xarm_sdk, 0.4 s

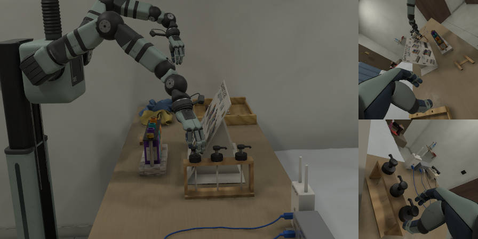R 606 -396 154, 0 -1 -100, 48 -88 1, 50, tips 13 8 105, 20 70 105, 5 70 105, -8 34 55. L 468 363 310, 0 -1 -100, -50 87 -1, 41, tips 13 -12 104, 19 -66 106, 5 -66 106, -8 -34 56. Base. Camera 726 -1743 603, -12 96 -26, 99 11 -5
right.set_servo_cartesian([605.8, -396.3, 154.0, 179.7, 0.1, 28.9])
right.set_gripper_position(522)
right.move_thumb(12.5, 8.2, 104.8)
right.move_index(19.8, 70.3, 105.1)
right.move_middle(5.1, 70.4, 105.2)
right.move_ring(-8.2, 34.0, 55.4)
left.set_servo_cartesian([468.4, 363.1, 310.0, -179.6, -0.4, -149.9])
left.set_gripper_position(435)
left.move_thumb(12.6, -12.2, 104.4)
left.move_index(19.5, -65.9, 105.7)
left.move_middle(5.2, -66.3, 105.5)
left.move_ring(-8.1, -33.8, 55.6)
base.move(0.0, 0.0, 0.0)

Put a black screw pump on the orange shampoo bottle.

right.set_servo_cartesian([605.3, -396.5, 129.7, 179.7, 0.1, 28.8])
right.move_thumb(12.6, 8.8, 104.7)
right.move_index(19.9, 69.9, 105.1)
right.move_middle(5.0, 69.9, 105.1)
right.move_ring(-8.2, 33.9, 54.9)
left.set_servo_cartesian([468.4, 363.0, 310.0, -179.6, -0.4, -149.9])
left.set_gripper_position(438)
left.move_thumb(12.7, -12.0, 104.4)
left.move_index(19.5, -65.6, 105.7)
left.move_middle(5.2, -65.9, 105.5)
left.move_ring(-8.1, -33.9, 55.6)
